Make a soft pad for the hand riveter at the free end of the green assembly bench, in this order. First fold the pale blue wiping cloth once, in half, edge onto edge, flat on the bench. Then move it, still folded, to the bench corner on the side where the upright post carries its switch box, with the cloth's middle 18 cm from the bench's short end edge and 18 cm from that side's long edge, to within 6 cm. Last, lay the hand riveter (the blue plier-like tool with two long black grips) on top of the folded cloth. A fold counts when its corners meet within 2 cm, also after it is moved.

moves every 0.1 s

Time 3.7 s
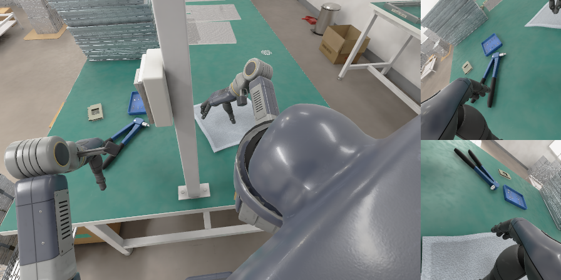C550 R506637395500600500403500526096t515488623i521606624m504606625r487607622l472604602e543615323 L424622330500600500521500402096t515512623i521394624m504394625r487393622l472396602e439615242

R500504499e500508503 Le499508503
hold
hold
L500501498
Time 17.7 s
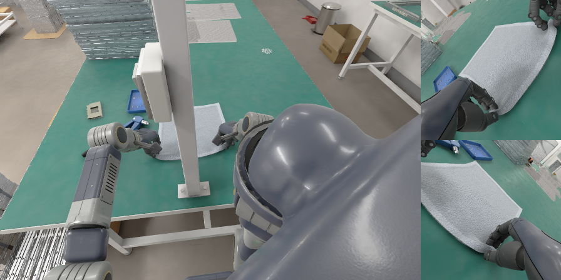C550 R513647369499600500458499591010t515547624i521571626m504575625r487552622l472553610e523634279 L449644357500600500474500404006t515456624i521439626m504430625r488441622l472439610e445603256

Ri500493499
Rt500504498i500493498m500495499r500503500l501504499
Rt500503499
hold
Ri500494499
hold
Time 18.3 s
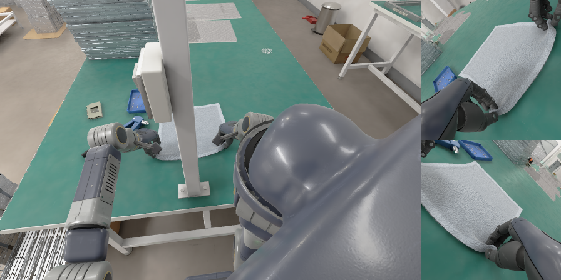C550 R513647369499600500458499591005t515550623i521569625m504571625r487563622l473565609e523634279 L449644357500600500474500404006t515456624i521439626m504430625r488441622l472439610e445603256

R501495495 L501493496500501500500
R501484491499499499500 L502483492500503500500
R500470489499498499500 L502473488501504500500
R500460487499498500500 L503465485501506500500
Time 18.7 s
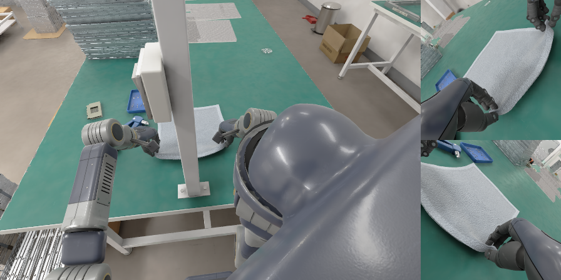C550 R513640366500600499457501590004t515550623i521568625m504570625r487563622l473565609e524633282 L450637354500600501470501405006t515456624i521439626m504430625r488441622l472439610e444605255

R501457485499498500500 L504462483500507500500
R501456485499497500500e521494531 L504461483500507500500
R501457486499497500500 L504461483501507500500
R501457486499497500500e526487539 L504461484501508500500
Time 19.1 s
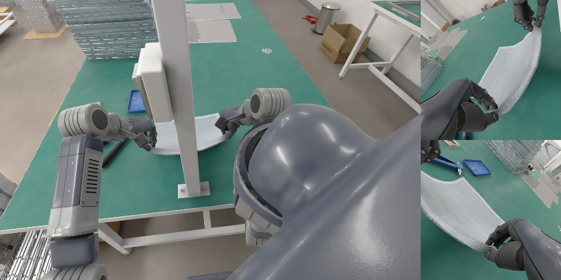C550 R513621360500600498454501589004t515550623i521568625m504570625r487563622l473565609e532631294 L451620347500600502460502408006t515456624i521439626m504430625r488441622l472439610e442604255

R499460487e543480536 L503465485500507500500
R500467489499498500500e556473527 L503471487500505500500
R502480491e544476515 L502481491500503500500
R501491495499499500500 L501491495
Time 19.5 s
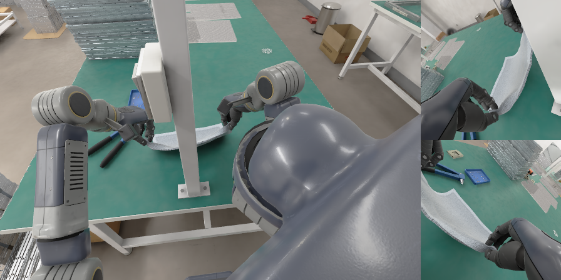C550 R513607355500600498451502587004t515550623i521568625m504569625r487563622l473565609e551622306 L452608343499600503453502412006t515456624i521439626m504430625r488441622l472439610e441601257

hold
hold
hold
L501499499
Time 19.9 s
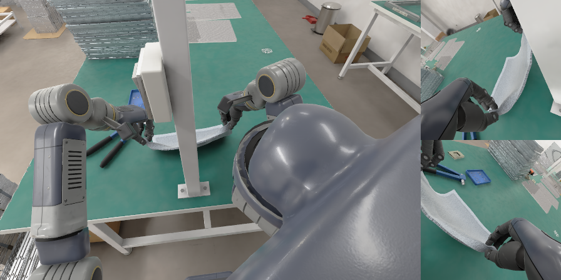C550 R513607355500600497451503587004t515550623i521568625m504569625r487563622l473565609e552621307 L452607342500600503453502412006t515456624i521439626m504430625r488441622l472439610e441601257

hold
hold
hold
hold
R500508506499503499500 L498507506501497500500
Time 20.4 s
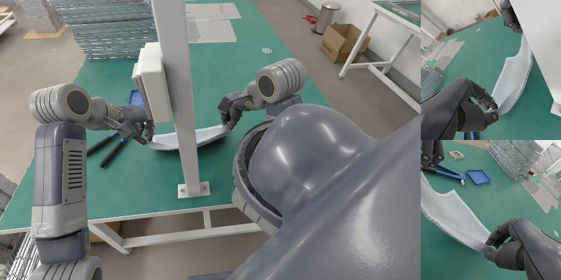C550 R513607356501600497451503587004t515550623i521568625m504569625r487563622l473565609e552621307 L452607343500600503453502412006t515456624i521439626m504430625r488441622l472439610e441601257

R499516515498506499500 L497516514502493500500
R497524523498507499500 L497524521503490499500
R497528528498509499500 L496528526504488498500
R497530529497510499500 L496530528504486498500
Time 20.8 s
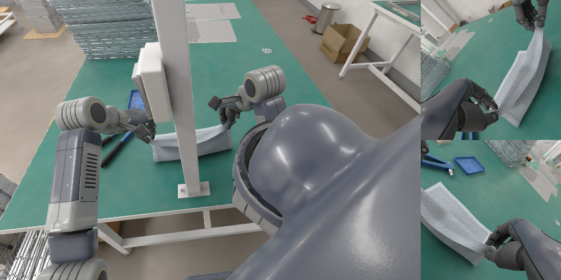C550 R512619366501600492463508592004t515550623i521567625m504569625r487563622l473565609e549624305 L451619353501600507468507405006t515456624i521439626m504430625r488441622l472439610e443602256

R497530529497509498500 L496530527504486498500
R498527525498508498500 L496527523504488498500
R498524521499507499500e498500501 L497524519504490498500
R498522519499507499500 L497522517504491499500
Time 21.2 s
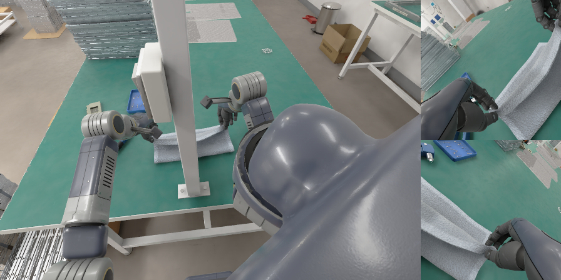C550 R511631377503599488474513596004t515550623i521567625m504569625r487563622l473565609e546624305 L449631364502599511485512402006t515456624i521440626m504430625r488441622l472439610e445602257

R499521519499506499500 L497521517503492499500
R498522518499506499500 L497521517503492498500
R498521518499506499500 L497521516503491498500
R498518515499505499500 L498518513502493499500
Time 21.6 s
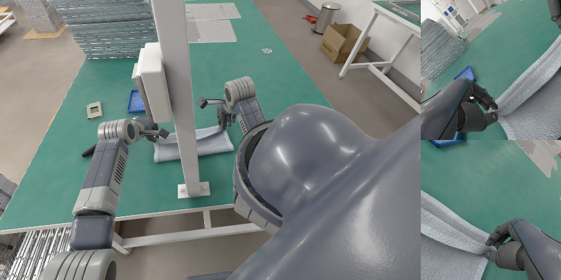C550 R510641386503599485483516597004t515549623i521567625m504569625r487563622l473565609e545624307 L448641372503599515498515401006t514455624i521440626m504430625r488441622l472439610e447598260

R499513511500504499500 L499513510502495499500
R500506505 L499506505
R500501500 L500501500501499500500
L500499498
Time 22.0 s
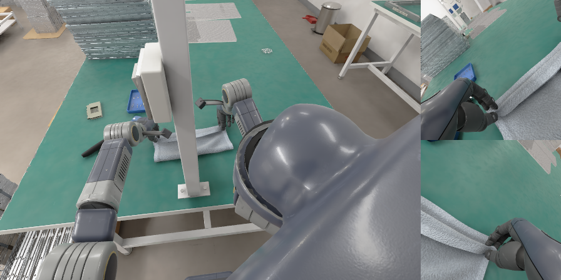C550 R510644388503599484486516598004t515549623i521567625m504569625r487563622l473565609e544624309 L448644374503599517501517401006t514455624i521440626m504430625r488441622l472439610e448595262

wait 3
Rt501502499r500501500 Lt501496498i499507498l500499500
R500498499t501492501i500498499m500499500r500502500l500502500 L500498498t501505500i500501499m500501501r500496500l500496500
Rt501481502i499500500m500498501r500504500l500504500 Lt501515500i500495499m500503500r500492500l500492500
R500497499t500479501i500501500l500504500 L500498498t501517500i500493499m500503500r500492500l500492500
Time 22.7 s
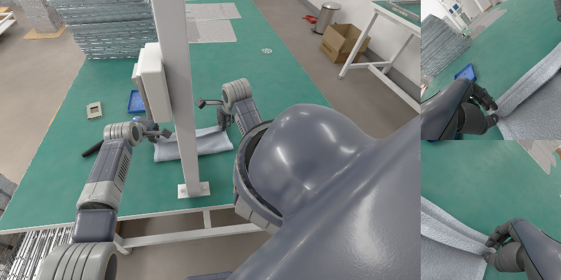C550 R510643388503599485486516598011t515542624i521566625m504569625r487565622l473567609e544624309 L447643374503599517501517401011t514461624i521439626m504431625r488437622l472435610e448595262

Rt500484500 L500497499t501514500i500493500m500502500
R500497498 L500496499t500507500
R500492498t500497500 L500492498t500502500i500499500
R500486499 L500486497
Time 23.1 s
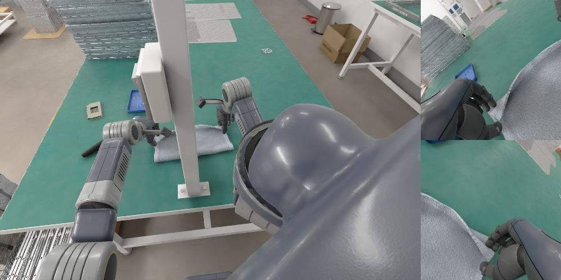C550 R510642388503599485486516598026t515526624i521567625m504568626r487567622l473570609e544623309 L447642374503599517501517401027t515474624i521433625m504433625r487432622l472430610e448595262

R498478499500499500500 L499478494
R495473500501497500500 L497471489499500500500
R488474502502493501500e505488517 L493470477497501501500
R481477504503490502500e504489517 L489473466496502501500
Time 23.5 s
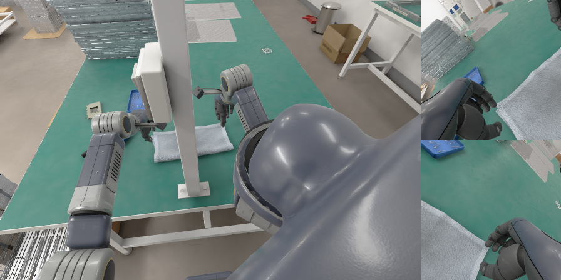C550 R507632389504599486480514597027t515526625i521567625m504568626r487567622l473570609e546619315 L446631369503599515501515401026t515474624i521433625m504433625r487432622l472430610e446599259

R478479504504489503500e501490516 L486474461495502501500
R477480504504488503500 L486474460495502501500
R478480505504488502500 L487474460495502501500
R478480504504488502500 L487475460495502501500
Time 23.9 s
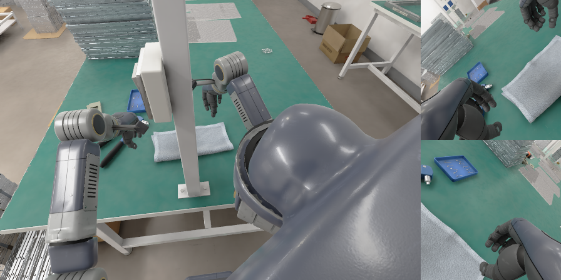C550 R497623392502600493463508592027t515526625i521567625m504568626r487567622l473570609e546615322 L440619352501600509498509400026t515474624i521433625m504433625r487432622l472430610e442606253

R477479504504488502500 L487474460495502501500
R478480504504488502500 L487474461495502501500
R482483503504490501500 L488478467495502501500
R486487502503493501500 L491484475496502500500
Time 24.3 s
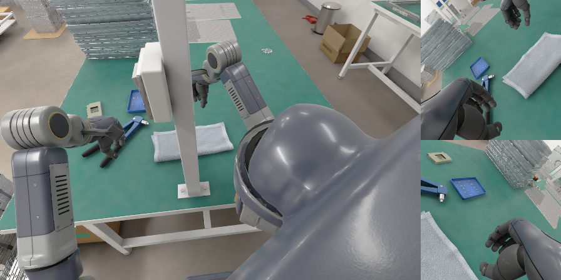C550 R488615394501600499447502585027t515526625i521567625m504568626r487567622l473570609e544610329 L434609336500600502495502400026t515474624i521433625m504433625r487432622l472430610e438608250

R492493501 L495490486498501500500
R498497500 L499496495
hold
hold
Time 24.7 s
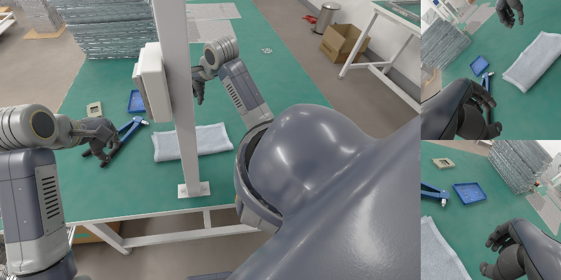C550 R486613395500600500445500583027t515526625i521567625m504568626r487567622l473570609e543609330 L433607332500600501495500400026t515474624i521433625m504433625r487432622l472430610e437608250

Re504498500
R500499498500499500500e514490503
Re524482505
Re528477505
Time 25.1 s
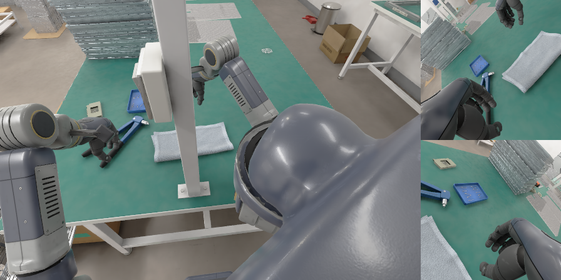C550 R486613395500600500444500583027t515526625i521567625m504568626r487567622l473570609e549605331 L433607332500600500495500400026t515474624i521433625m504433625r487432622l472430610e437608250

Re528473505
Re526470506
Re525468505
Re522465505
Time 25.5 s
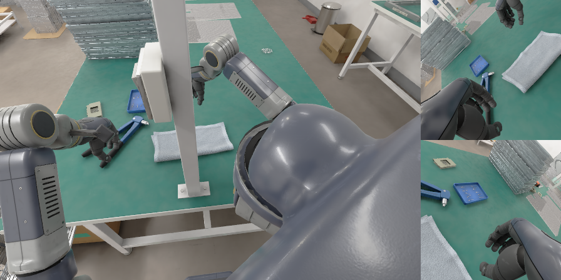C550 R486613395500600500444501583027t515526625i521567625m504568626r487567622l473570609e561592334 L433607332500600500494500400026t515474624i521433625m504433625r487432622l472430610e437608250

Re520463504
Re517461504
Re513460504
Re510459503
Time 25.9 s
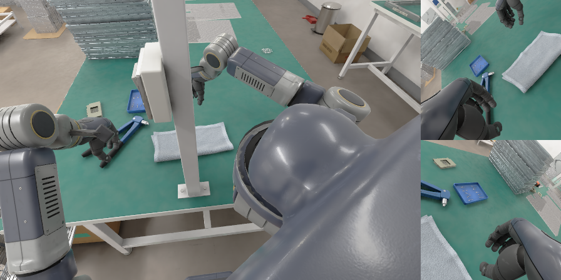C550 R486613395500600500444501583027t515526625i521567625m504568626r487567622l473570609e568575335 L433607332500600500495500400026t515474624i521433625m504433625r487432622l472430610e437608250

R501499499e506465502
Re502482501
hold
hold
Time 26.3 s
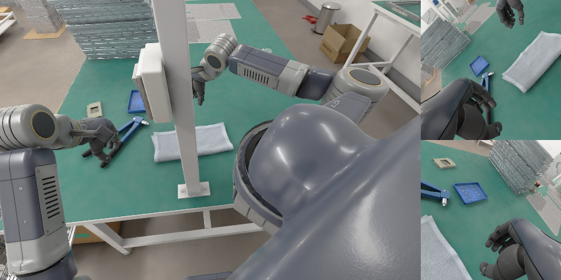C550 R486613395500600499444500583027t515526625i521567625m504568626r487567622l473570609e570565336 L433607332500600500495500400026t515474624i521433625m504433625r487432622l472430610e437608250

R498499499r500501500
R487498499499498502500t500492500i500509500m500509500r500509500l500509500
R474497498498495503500t500483500i500517500m500517500r500513500l500517500
R462496498496492504500t500476499i500524500m500520500r500519500l500521499
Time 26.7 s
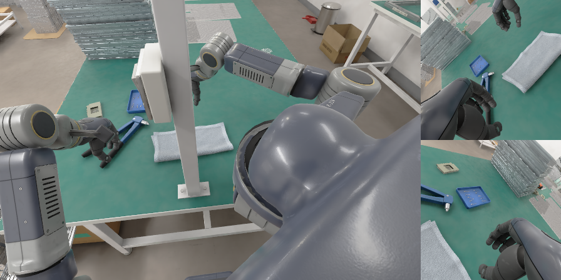C550 R480613395498600498441500581043t515518625i521576625m504576626r487575622l472579609e567566338 L433607332500600500495500400026t515474624i521433625m504433625r487432622l472430610e437608250

R454496499495490506500t500479500i500520500m500520500r500522499l500516497e471502520
R450496498495489507500
R451496497496490507500t500494500l500505498
R451496496496490507500r500502500
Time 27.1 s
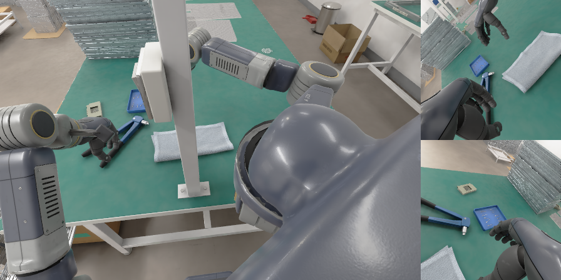C550 R458611394489599489429500570083t515498625i521595625m504596626r487597621l473593608e553568347 L433607332500600500495500400026t515474624i521433625m504433625r487432622l472430610e437608250

R451496494497490507500
R451497492497491507500e464507511
R452498491497491507500e463507509
R452498490497491507500e461508507
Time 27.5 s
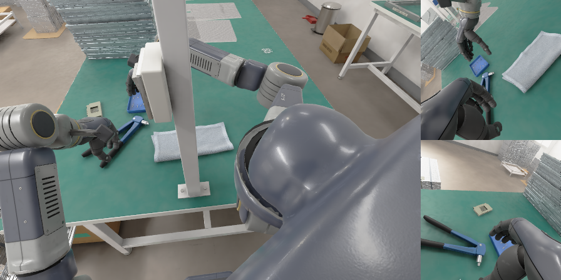C550 R436610391482596481419496559084t515497625i521596625m504596626r487597622l472598606e537572352 L433607332500600500495500400026t515474624i521433625m504433625r487432622l472430610e437608250

R453499489497492507500e462506505
R460499490498494506500e468506502
R470499492499495505500
R484498495499497503500
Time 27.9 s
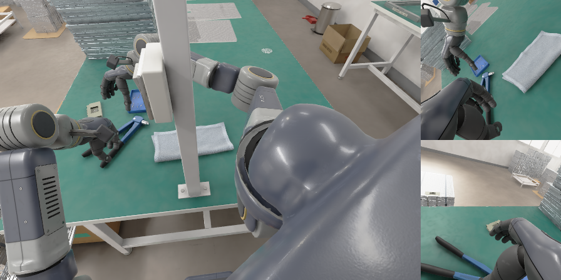C550 R418610387476594475414491550084t515497625i521596625m504596626r487597622l472598606e523574353 L433607332500600500495500400026t515474624i521433625m504433625r487432622l472430610e438608250

hold
hold
hold
R500499498
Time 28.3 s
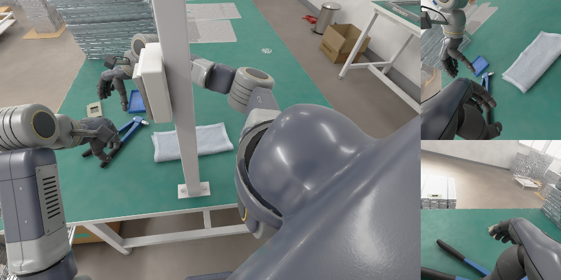C550 R417610387475593474414491550084t515497625i521596625m504596626r487597622l472598606e522575353 L433607332500600500495500400026t515474624i521433625m504433625r487432622l472430610e437608250

hold
R500501498 L500501498
R500507499e499507500 L500507498e501507501
R501514499e499515500 L500515499e501515502
R501520499e499522500 L501522499e500520501
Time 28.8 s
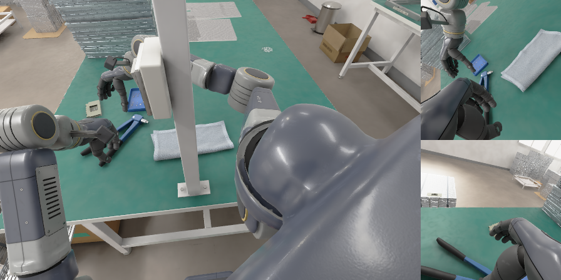C550 R417611387475593474414491550084t515497625i521596625m504596626r487597622l472598606e522575353 L433607332500600500495500400026t515474624i521433625m504433625r487432622l472430610e438608250

R500525499e498525499 L501525499e500522499
R500523498e498523499 L500523498e500521499
R500518498e498520500 L500518498e500519501
R500519498e498520500 L500519498e500519501
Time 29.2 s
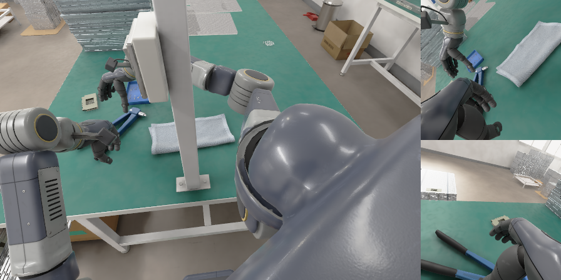C550 R417612387475593474414491550084t515497625i521596625m504596626r487597622l472598606e522576353 L433608332500600500495500400026t515474624i521433625m504433625r487432622l472430610e438609250

R500518499e498520500 L500519499e499519501
R500519499e498520500 L500519499e499519501
R500518499e499520500 L500518499e499519502
R501514498e499518501 L501515499e499517503
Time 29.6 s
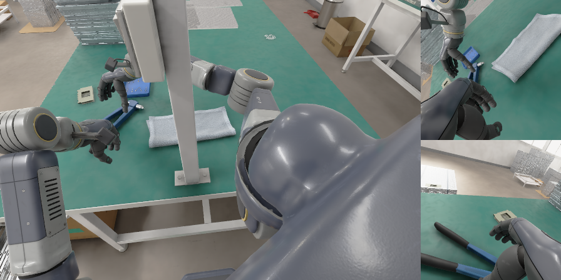C550 R417612387475593474414491550084t515497625i521596625m504596626r487597622l472598606e522575353 L433608332500600500495500400026t515474624i521433625m504433625r487432622l472430610e438608250

R501506498e499511501 L501507499e499510503
hold
hold
hold
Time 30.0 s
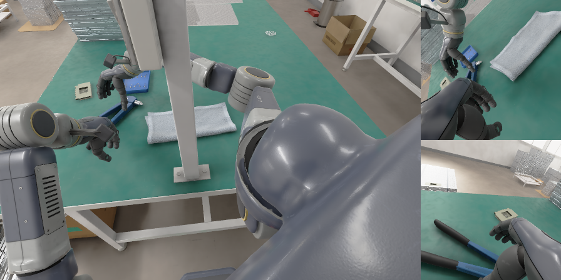C550 R417610387475593474414491550084t515497625i521596625m504596626r487597622l472598606e522574353 L433606332500600500495500400026t515474624i521433625m504433625r487432622l472430610e438607251

hold
R497512497i500498500m500499500r500498500l500499501
R494523494501501500500t500503500r500497500l500497501
R493526493t501515501i499492501m500496500
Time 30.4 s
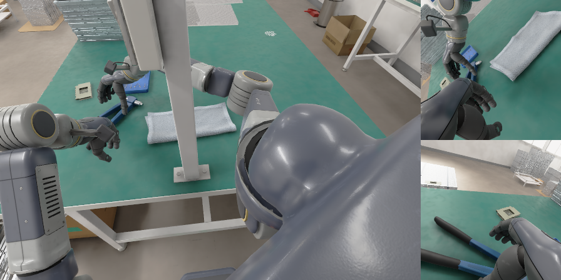C550 R416615386475594475414491550082t515498625i521594625m504595626r487595622l472596607e521577352 L433607332500600500495500400026t515474624i521433625m504433625r487432622l472430610e438608250

R494524493t500502500i500498500m500499499
R497515495t500512500i500493500m500496499
Rt500495499i500503500m500501500l501499501
Rt500494499i500504500m500501500
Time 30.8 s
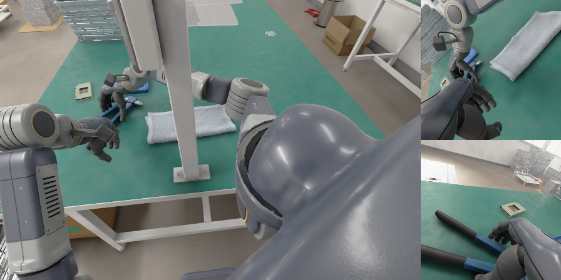C550 R414621384475594475414491551070t515506625i521589626m504592625r487594622l472595607e520580352 L433607332500600500495500400026t515474624i521433625m504433625r487432622l472430610e437608251

Rt500492499m500501500l500500501 L499500499
Rt500501499i500498499m500495500r500496500l500492502
Rt500503500r500495500l500496501
Rt500505500i500496500m500495500r500495500l500495501
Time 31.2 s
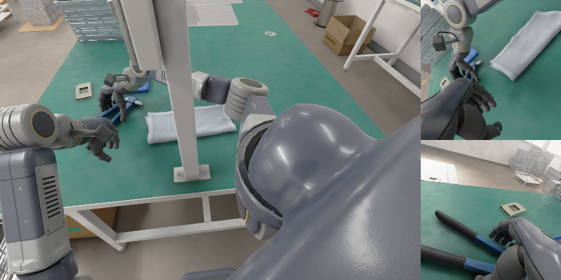C550 R414621384476594475414491550070t515505624i521590625m504590625r487591622l473586610e520580351 L433607332500600500495500400026t515474624i521433625m504433625r487432622l472430610e438608251

Rt500506500i500494500m500495500r500495500l499500499
Ri500494500m500495500r500495500l499501499
Rt500506500i500495500m500495500r500495500
Rt500506500i500494500m500495500r500495500l499503498
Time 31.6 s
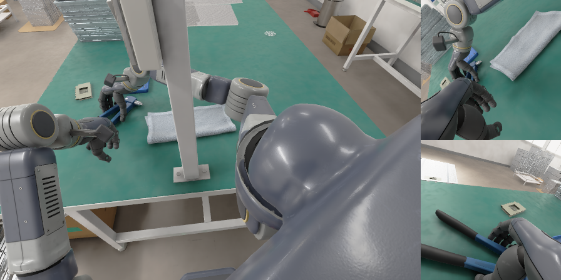C550 R414621384476594475414491550063t515506624i521584625m504584625r487585622l473583611e520580352 L433607332500600500495500400026t515474624i521433625m504433625r487432622l472430610e437608251

Rm500495500r500495500l499503498
Rt500507500i500500501m500499500r500495500l499508498
Ri500501500m500501500r500495500
Rr500499500
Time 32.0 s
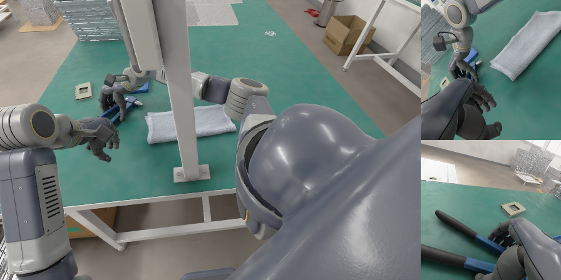C550 R414621384476594475414491551061t516507624i521583626m504582625r487580622l473588609e520580352 L433607332500600500495500400026t515474624i521433625m504433625r487432622l472430610e437608251

Rt499507501i500501500
Ri500501500
Rt499507500
Rt499505500
hold
Rr500499500
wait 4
Rt499501500r500499500
Rt500512500i500494500m500497500r500498500
Rt501525497i500488499m500493499r500497500l500499500
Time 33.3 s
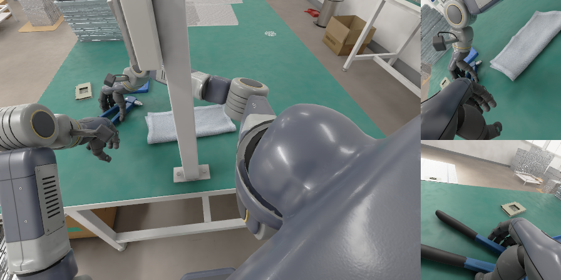C550 R414621384476594475414491551060t516508625i521583626m504582625r487580622l472591609e520580352 L433607332500600500495500400026t515474624i521433625m504433625r487432622l472430610e437608251

Rt502535493i499484498m500491498r500496499
Rr501495499l500498501
Rt501533492i499482497m500490498l500497501
Rt501533493m500489498
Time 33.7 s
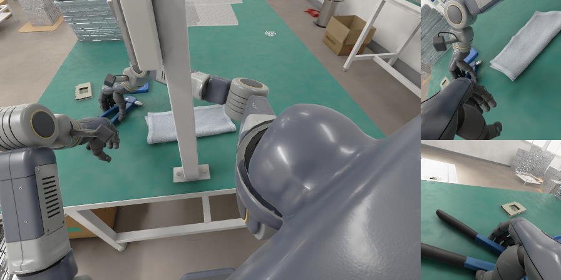C550 R414621384476594475414491550054t516512624i521581625m504581625r488580621l472588609e520580352 L433607332500600500495500400026t515474624i521433625m504433625r487432622l472430610e437608251

Rl500499500
hold
hold
R501495500
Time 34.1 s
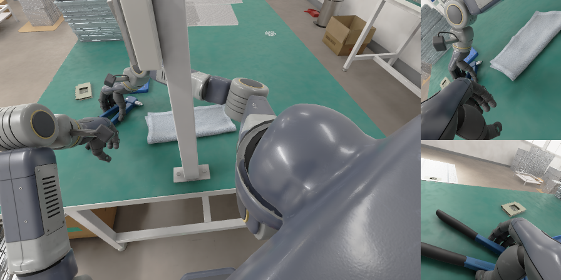C550 R414621384476594475414491550053t516512624i520581625m504580625r488579621l472587610e520580352 L433607332500600500495500400026t515474624i521433625m504433625r487432622l472430610e437608251

R501488500e502492502
R502478502
R507472503501501501500
R518475510500504501500 L501499502500499500500
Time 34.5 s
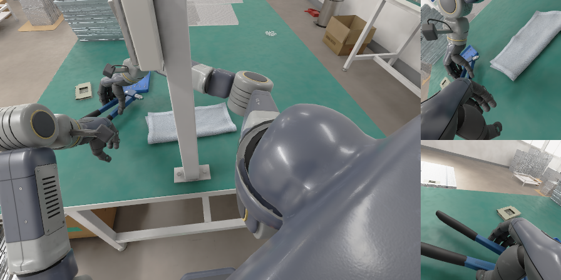C550 R417613386475594476415490552052t516513625i520581625m504580625r488579621l472587610e522577352 L433607332500600500495500400026t515474624i521433625m504433625r487432622l472430610e438608250

R528481519500506500500 L500500506500498500500
R536488525500507500500e522494500 L499500509501498500500
R539492526500508500500e525495498 L499501510501497500500
R541493525500509500500e524498497 L501501513502496500500
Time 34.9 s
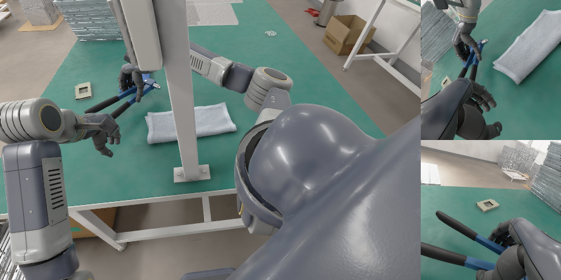C550 R432609397472594479422490561052t516513625i520581625m504580625r488579621l472587610e532574352 L433607337500600501499501400026t515474624i521433625m504433625r487432622l472430610e438606252

R542493523500509500500e523499496 L504501517503494500500
R543495521500508499500e524499494 L508502523504491499500
R544496520500508500500e523502493 L512503528505488499500
R545496518500508500500e524501492 L518505531505486499500
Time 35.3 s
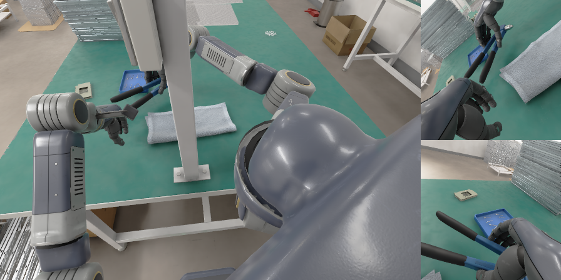C550 R451608407469594483430490571052t516513625i520581625m504580625r488579621l472587610e544575349 L437609349501600507514506401026t515474624i521433625m504433625r487432622l472430610e441603255

R544496516500508500500e522501492 L524504532506485498500
R537496514500507500500e516502493 L532504523506488498500
R528496511500505500500e511500495 L536503513505491499500
R519496508500504500500e506497498 L533502505503494500500
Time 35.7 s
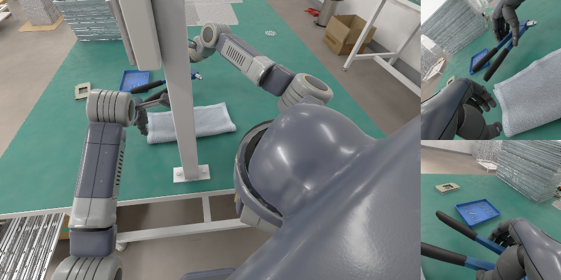C550 R466607414468594486437490577052t516513625i520581625m504580625r488579621l472587610e552575345 L450611359502599513530512406026t515474624i521433625m504433625r487432622l472430610e449601258

R512496505 L527501500502497500500
R506497502500501500500t500532493i501483498r499496500l500499500 L515500498
hold
hold
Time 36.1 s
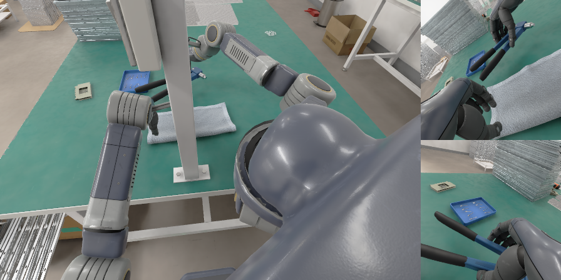C550 R468608415468594486439490578052t515513624i521580625m504580625r487579622l472586610e553575345 L456611359501599515532513406026t515474624i521433625m504433625r487432622l472430610e452601258

hold
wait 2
R500496498
L500498498
hold
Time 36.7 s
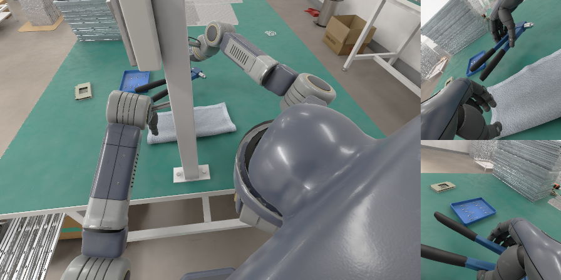C550 R468607415468594486439490578052t515513624i521580625m504580625r487579622l472586610e553575345 L456611359501599515532513406026t515474624i521433625m504433625r487432622l472430610e452601258

hold
Rt503532492l500499500
L501501499t500504500i500495500m500495500r500495500l500495500
L500511498t500510500i500490500m500490500r500490500l500490500
L499520497t500509500
